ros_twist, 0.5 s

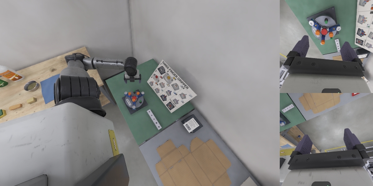R 318 -408 697, 0 0 -100, 0 -100 0, 94. L 261 431 301, 0 0 -100, 95 -33 0, 94. Base. Head 70 66. Camera 180 56 917, 14 38 -91, 94 -34 0

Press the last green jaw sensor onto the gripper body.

finished: true
